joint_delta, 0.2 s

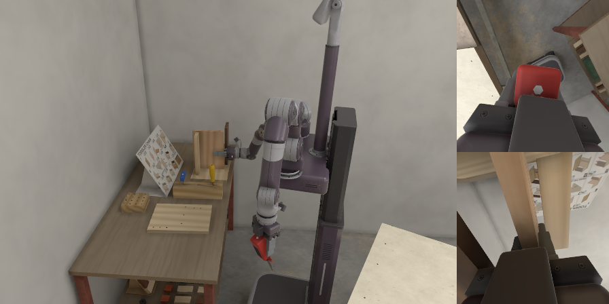R joints 46 106 30 13 -60 -74 -154, 558 -441 893, 98 17 0, -17 98 0, 22. L joints 85 12 47 107 1 14 -35, 89 477 1025, 0 1 -100, 77 -64 0, 46. Torso joints 871. Base. Camera -50 1461 1908, 24 -86 -45, -96 -26 0

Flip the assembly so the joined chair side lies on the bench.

R492487490530508503489478 L500498491508500503500490 T497 B500500500
